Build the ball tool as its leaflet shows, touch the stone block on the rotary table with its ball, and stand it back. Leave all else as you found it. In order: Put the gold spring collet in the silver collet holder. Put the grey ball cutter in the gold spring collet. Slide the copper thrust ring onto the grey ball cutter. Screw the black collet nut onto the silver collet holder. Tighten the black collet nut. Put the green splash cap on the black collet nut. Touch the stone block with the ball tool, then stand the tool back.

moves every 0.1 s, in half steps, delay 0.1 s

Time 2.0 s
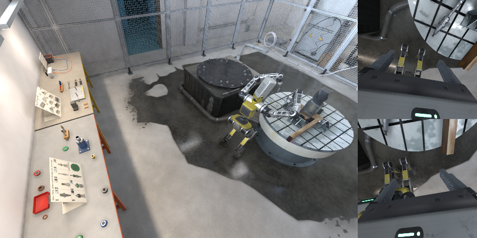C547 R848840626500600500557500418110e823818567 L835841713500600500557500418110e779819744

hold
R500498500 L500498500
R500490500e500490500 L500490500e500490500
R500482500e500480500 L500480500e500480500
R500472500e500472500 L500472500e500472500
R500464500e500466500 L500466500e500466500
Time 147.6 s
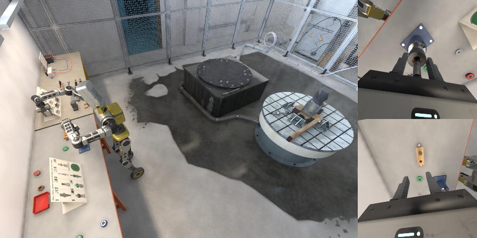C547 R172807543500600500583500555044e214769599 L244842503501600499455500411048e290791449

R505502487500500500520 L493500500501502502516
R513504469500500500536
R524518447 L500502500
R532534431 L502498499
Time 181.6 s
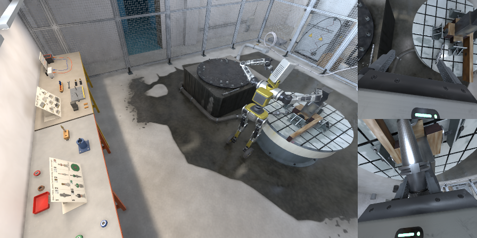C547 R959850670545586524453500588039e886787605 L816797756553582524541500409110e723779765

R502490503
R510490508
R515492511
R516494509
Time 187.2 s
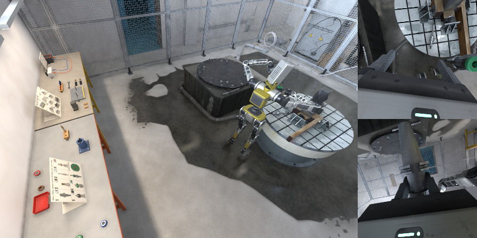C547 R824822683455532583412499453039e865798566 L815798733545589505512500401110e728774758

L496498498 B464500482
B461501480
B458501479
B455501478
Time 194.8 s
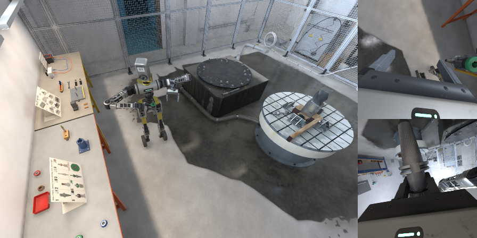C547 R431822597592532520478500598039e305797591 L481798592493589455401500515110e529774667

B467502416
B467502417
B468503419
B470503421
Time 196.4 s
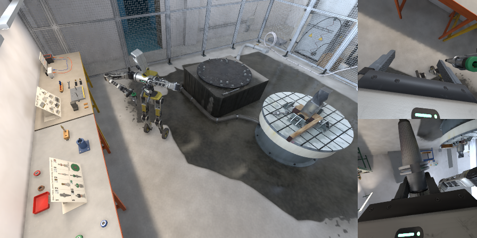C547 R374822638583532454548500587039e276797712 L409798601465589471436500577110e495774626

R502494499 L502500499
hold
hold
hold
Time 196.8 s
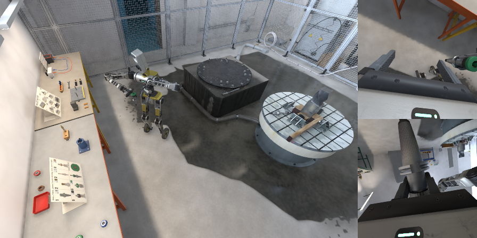C547 R374822638583532454548500588039e276798712 L409798601465589471436500577110e495774626

hold
hold
B502500499
B509500498
B519500495
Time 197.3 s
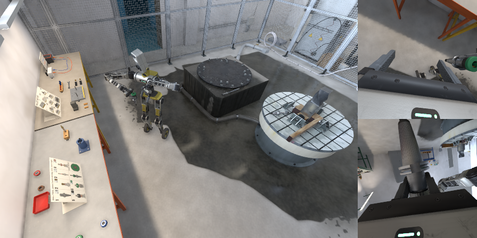C547 R374822637583532454548500587039e275798711 L408798600464589471436500577110e494774625

B531500491
B541500488
B549499486
B556499484
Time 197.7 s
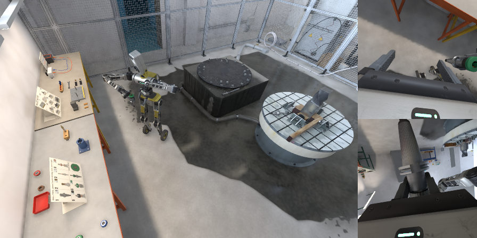C547 R366822625582532452551500586039e268798700 L399798587464589472439500579110e485774607

B562499482
B566499480
B567499480
B567499480
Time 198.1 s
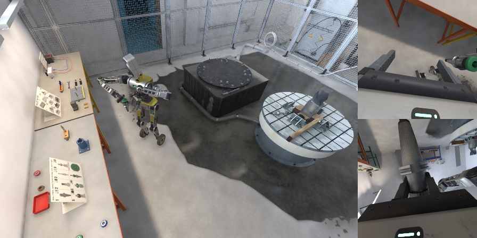C547 R347822600578532447556500583039e256798683 L378798560462589474444500583110e467774577

B565498481
B562498482
B556499484
B549500486
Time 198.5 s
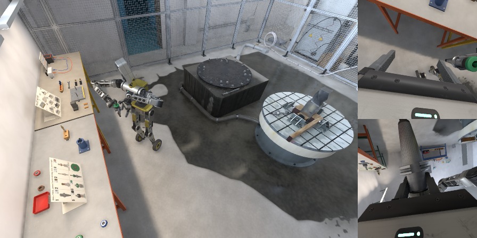C547 R331822581576532443560500580039e243798667 L360798539461589476448500585110e447774550

B541500488
B531500491
R501494504 B521500494
B510500497
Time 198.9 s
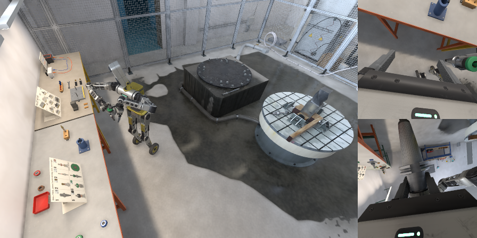C547 R320822568574532441563500578039e236798658 L348798526460589478451500587110e437774536

B507500497
B515500493
B529499487
B543499482
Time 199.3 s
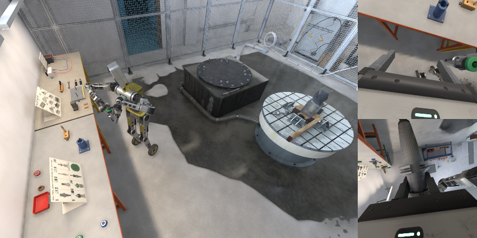C547 R317822566573532439564501577039e232798655 L344797523459589478452500588110e431774529

B553499478
B559499475
B562499473
L498500501 B561499473
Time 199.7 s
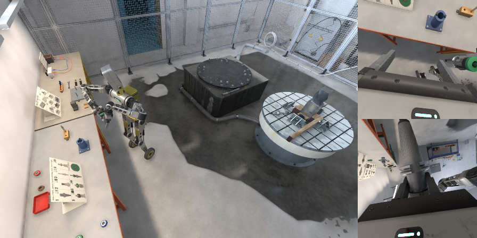C547 R298822550569532434569500572039e220798645 L322798505458589481458500591110e409774504

B557498475
B549498479
B538499483
B525500488
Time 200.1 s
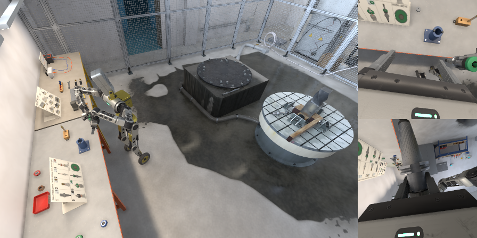C547 R276822534563532429574500567039e208798637 L296798488457589484465500594110e387774484

B512500495
hold
hold
L504498502
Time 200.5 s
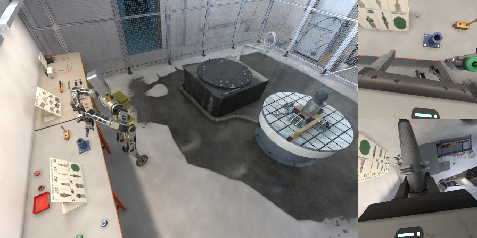C547 R274822533563532429575500566039e206798636 L294798486457589485466500594110e384774481

hold
hold
hold
hold
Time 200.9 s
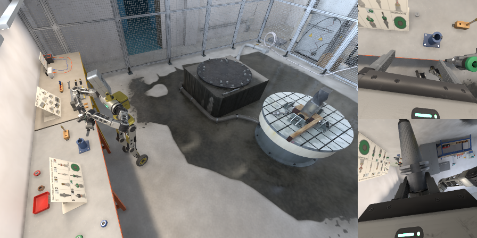C547 R274822533563532429575500566039e206798636 L294798486457589485466500594110e384774481

R490494490
R478496476
R458496454499498498500
R445498438500496500500
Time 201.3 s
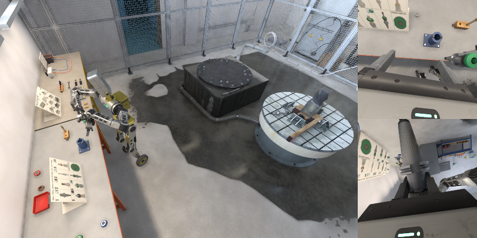C547 R269823527563532430574500567039e206801632 L294798486457589485466500594110e384774481

R433496428
R432494423497498500500
R429492423497498500500
R434494426497498500500
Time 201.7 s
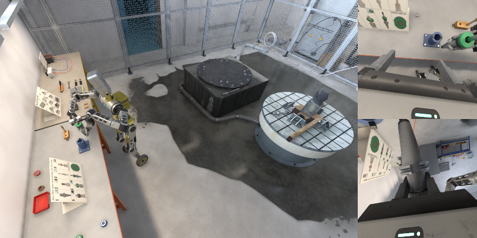C547 R255824511565532431573500569039e206808620 L294798486457589485466500594110e384774481

R446508440497498500500e507516444
R462522456e508516455
R480538478
R494548495
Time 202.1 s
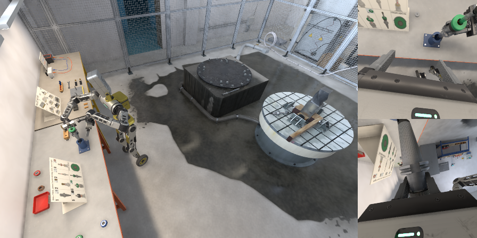C547 R245830500566532432572500570039e208812610 L294798486457589485466500594110e384774481

R502556503
R502554503
R500550503
R500542503
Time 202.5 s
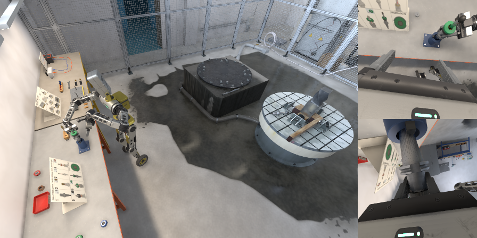C547 R245845501566532432572500569039e210820610 L294798486457589485466500594110e384774481

R501530502
R501522502
R500518503
R500516503
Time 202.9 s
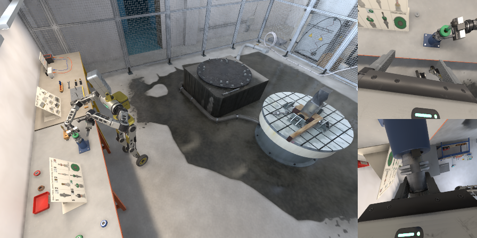C547 R246852501566531432572500570039e211824610 L294798486457589485466500594110e384774481

R498516501
R498518501
hold
hold
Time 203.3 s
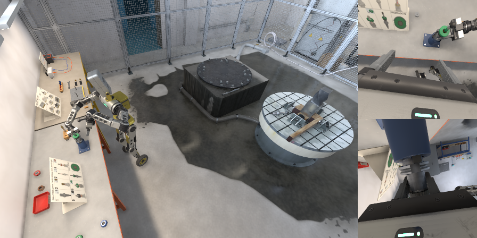C547 R246852500567530432572499570039e212825609 L294798487457589485466500594110e384774481

R500524503502494506500
R499530506502488506500
R496536505502490506500
R497542507
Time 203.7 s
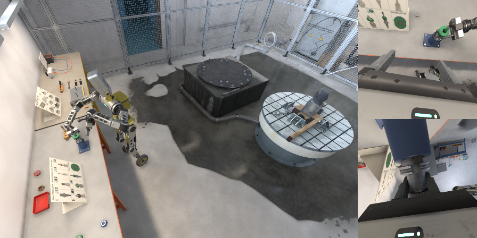C547 R246852500570530435568500573040e212826607 L294798487457589485466500594110e384774481

hold
hold
R499532506
hold
R497532507503500505500
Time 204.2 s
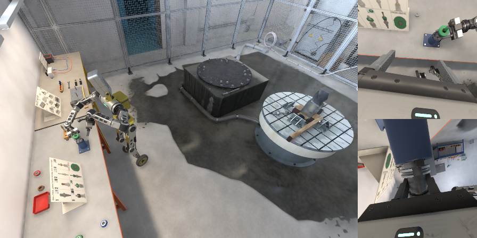C547 R246853500570530435568500573040e213827607 L294798487457589485466500594110e384774481

R497532507505512507500
R495532506507522507500
R496536508505518507500
R497538509
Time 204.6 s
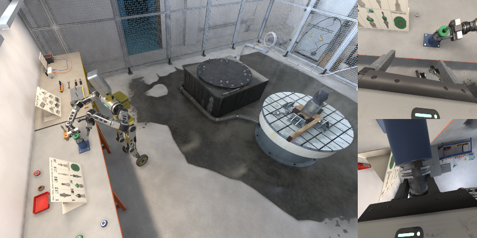C547 R246854500563532429575500566039e212826610 L294798487457589485466500594110e384774481

R497538509
R499538508
hold
hold
R501536512506482508500
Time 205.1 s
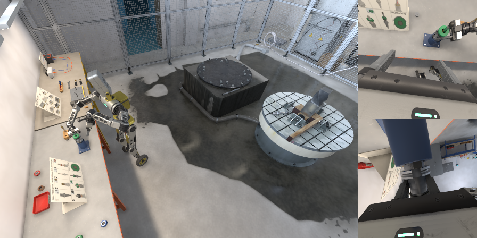C547 R246854500563531429574500567039e212826611 L294798487457589485466500594110e384774481

R501534516506464508500e507498458
R499538516506470508500
R499544516
hold
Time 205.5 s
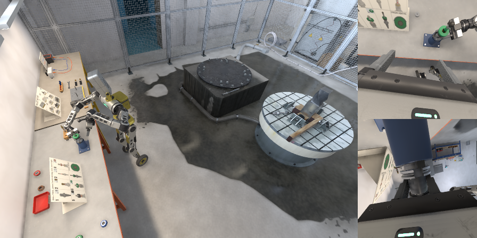C547 R246854500572531438565500576040e213826605 L295798487457589485466500594110e384774481

R496546515
hold
hold
R492542513507518510500
R489540512508538511500
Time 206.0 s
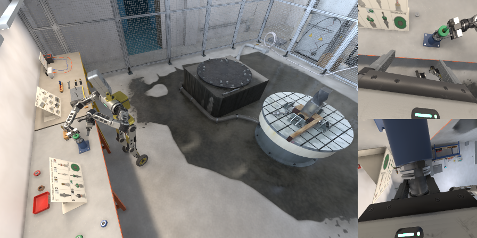C547 R246854500566532432571500570040e213826607 L294798486457589485466500594110e384774481

R489544515507532510500
R491532511
R494532509505502504500
hold
